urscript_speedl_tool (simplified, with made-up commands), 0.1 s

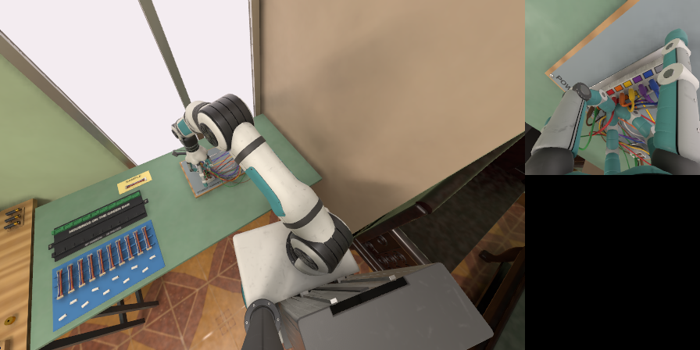R -297 776 513, 8 99 -11, 82 0 57, 2, tips 0 -8 130, 103 -33 138, 6 9 134, -5 7 134, -99 -32 139. Base. Camera 832, 0 85 53, 100 0 0

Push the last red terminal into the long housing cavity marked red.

speedl(in_tool([-0.002, -0.004, -0.006, 0.00, 0.00, 0.00]), a=5)
rq_move(255)
set_thumb([0.000, -0.020, 0.015])
set_index([0.035, -0.013, -0.023])
set_middle([0.015, 0.015, 0.015])
set_ring([-0.015, 0.010, 0.014])
set_little([-0.018, -0.005, -0.011])
set_base([0.000, 0.000, 0.00])
